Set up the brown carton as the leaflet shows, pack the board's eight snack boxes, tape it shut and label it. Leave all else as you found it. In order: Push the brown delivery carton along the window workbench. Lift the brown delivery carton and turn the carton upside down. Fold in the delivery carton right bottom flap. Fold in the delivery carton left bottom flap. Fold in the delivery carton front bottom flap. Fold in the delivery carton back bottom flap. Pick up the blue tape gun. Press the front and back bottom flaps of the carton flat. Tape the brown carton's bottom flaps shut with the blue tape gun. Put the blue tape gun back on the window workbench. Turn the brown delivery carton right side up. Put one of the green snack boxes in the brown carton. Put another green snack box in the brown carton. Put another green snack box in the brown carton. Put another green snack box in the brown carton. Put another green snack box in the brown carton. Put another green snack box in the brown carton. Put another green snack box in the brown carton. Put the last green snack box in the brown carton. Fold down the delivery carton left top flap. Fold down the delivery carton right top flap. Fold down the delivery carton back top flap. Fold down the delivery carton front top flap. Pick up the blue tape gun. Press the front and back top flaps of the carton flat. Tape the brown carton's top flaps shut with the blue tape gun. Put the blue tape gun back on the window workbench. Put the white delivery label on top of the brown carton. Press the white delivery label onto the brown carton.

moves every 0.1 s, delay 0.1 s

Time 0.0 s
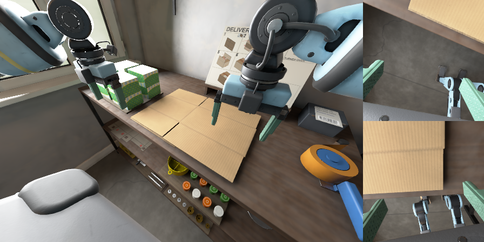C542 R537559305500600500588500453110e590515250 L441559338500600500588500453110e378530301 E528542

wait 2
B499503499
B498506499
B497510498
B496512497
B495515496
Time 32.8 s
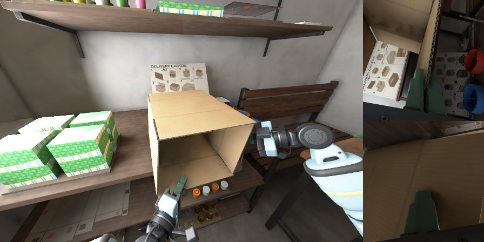C530 R551577343420542543473539412000e620601263 L504603321542500591500600501003e407600249 E485529

R500530480
R499528481e495517472
R497526483
R493522486
R489517488
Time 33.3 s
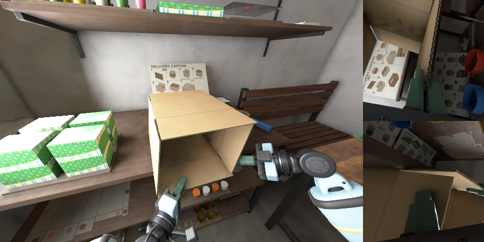C530 R550593333420542543473539412000e618610248 L504603321542500591500600501003e407600249 E485529

R483510491
R479504495
R485500498
hold
hold
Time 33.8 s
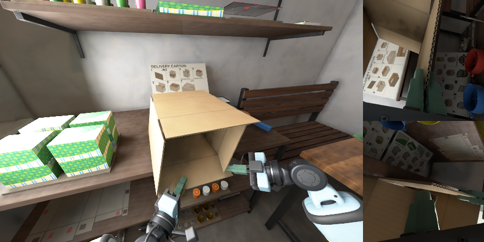C530 R543598329421543543473539412000e616613245 L504603321542499591500600501003e407600249 E485529

R498499501
R496499502
R485498504
R473496507
R468494511
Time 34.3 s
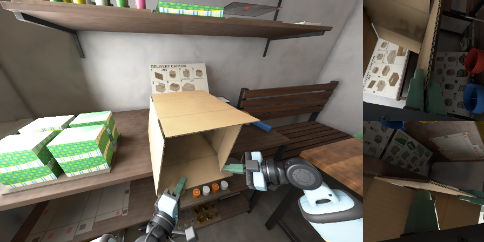C530 R539597330421543543473539412000e615613247 L503603322542499591500600501003e407600249 E485529

R469494515
R471495519
R474495523
R477495527500500501500
R482496530
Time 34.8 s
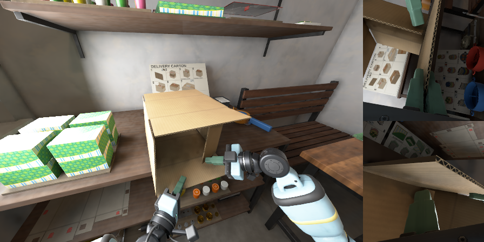C530 R525596338420543542474539412000e606614260 L503603322539499592500600501003e408601249 E485529

R490496531
R500495527
R518492506
R536488484
R543488471
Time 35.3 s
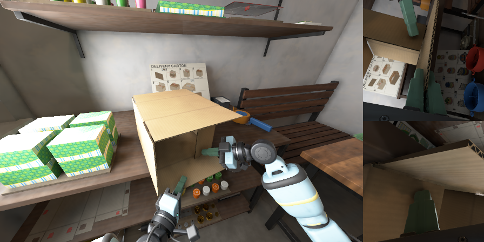C530 R526593346420543542474538411000e602612268 L504603322540499592500600501003e408601249 E485529

R544488469
R546488474
R548486480e525492473
R550484490e520491482
R552482499e518488490
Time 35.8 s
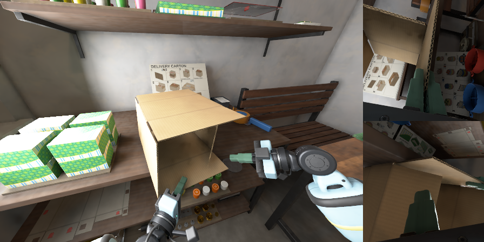C530 R550587332420542543473539412000e618609252 L504603322541500591500600501003e407600249 E485529

R553482505e516486497
R552481508
R552481509
R549482509
R530489505
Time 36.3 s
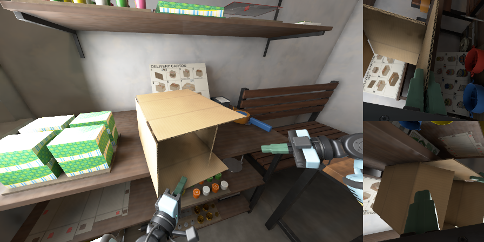C530 R578577335420542543473539412000e626601250 L504603321542500591500600501003e407600249 E485529

R511495502
R501499501
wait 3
R500500500
R500498500 L501503500
R500496500e502493498 Le500497498
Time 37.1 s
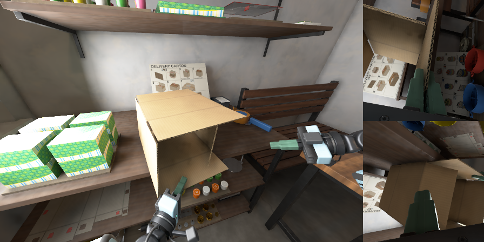C530 R583575336420542543473539412000e628598251 L504603321542500591500600501003e407600249 E485529

R500493500e503489497 Le500494496
R500491500e503487497 Le501493496
R500490500e503486497 Le501493496
R500488501e503484498 Le501491495
R500486501e503483498 Le502490494
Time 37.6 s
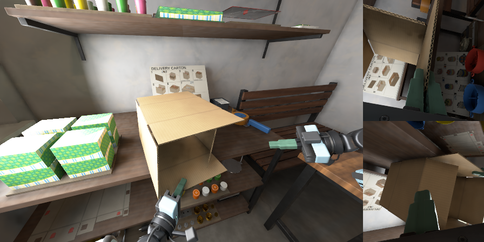C530 R583575337420542543473539412000e630597251 L503607323542499591500600501003e408602248 E485529

R500484500e503481498 Le503489494
R500482500e503480498 Le503488494
R500481500e503479498 L500503500e504487494
R501480500e502478498 Le504487493
R501479500501500500500e502477498 Le505486493
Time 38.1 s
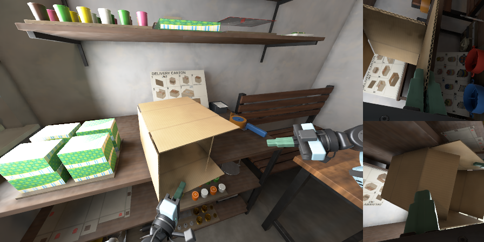C530 R582575339420542543473539412000e631595252 L503616325542499591500600501003e409605247 E485529

R500479501e502477498 Le505485494
R500478501e502476499 Le506485494
R500477500e502476500 Le506485494
R500477500e502476499 Le507485494
R500478500e502476499 Le507484495
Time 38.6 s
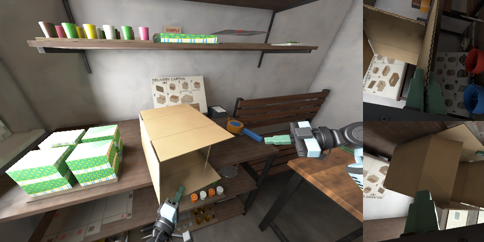C530 R581575342420542543473539412000e631595255 L502628328542499591500600501003e411609247 E485529

R500478500e502476499 Le508483495
R500479500e501477499 Le509483495
R500479501e501477499 Le510482496
R500481501e500477498 Le511481496
R500482500e500478497 Le512480496
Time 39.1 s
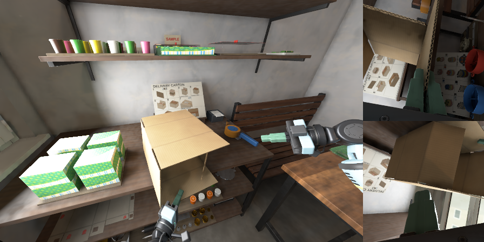C530 R580575346420542543473539412000e631594258 L501640332542499591500600501003e415613248 E485529

R500484500e500480497 Le511482497
R500486500e501483498 Le510485498
R500489500e501485498 L500502500e509488498
R500490500e501487498 Le508489498
R500491501e501489499
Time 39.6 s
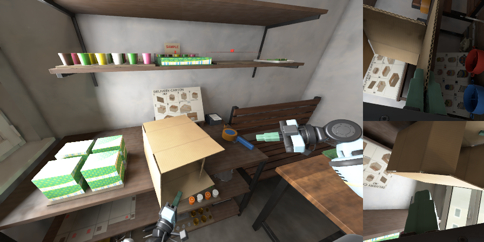C530 R579578351420542543473539412000e630595262 L500651337542499591500600501003e419615251 E485529

R500494501e501491499 L500501500
R500497500499500500500e501494499 L500501500499500500500
R500499500e501496499
hold
hold
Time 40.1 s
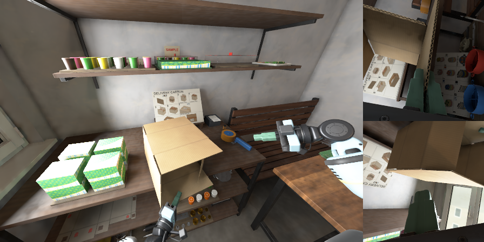C530 R578580353420542543473539412000e629595263 L499655339542499591500600501003e421615253 E485529

R497496499504496495540 L500490502495500498500
R493494497507491489540 L500478503491501497500
R490492496508489487540 L499466505490501496500
R490493496508490488540 L498461506490501496500e478481510
R491493496509490488540 L498456507489501495500e478473517
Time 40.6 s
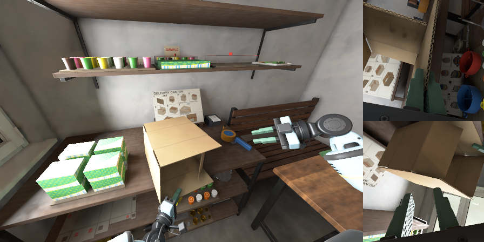C530 R576578352422549538488548413036e631590266 L499648340543508590503599489003e415612253 E485529

R491493497509489487540 L499451508488502495500e478464522
R491493497508489487540 L499450507487502494500e481458524
R491493497508490488531 L499451507486502494500e483454524
R492494496508490488500 L499454507486502494500e486451522
R492493496509490488500 L498454507486502494500
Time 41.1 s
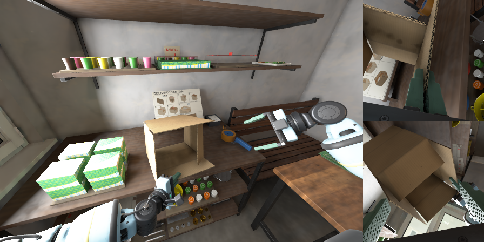C530 R571574350428561532517560422108e632582271 L498623343547526585512593465003e405592265 E485529

R492492497509489487500 L498455508486501494500
R491493497508489487500 L498457508486501495500
R491493497508490488500 L499459507486501495500
R491494497508490488500 L498460507486501495500
R492493497508490488500 L498463507485501494500e502442505
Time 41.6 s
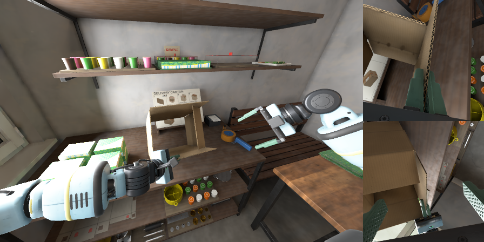C530 R566571349438573529546564438110e631575278 L497600347552542574520578441003e400564273 E485529

R492493498508490488500 L498465507486501494500e505441502
R493494498508490489500 L498470507487501496500e509443499
R493495498507492490500 L498475506489501497500e511454498
R494494498506493491500 L498476506490500496500e508472498
R493494498506492490500 L498477506489499496500e501495499
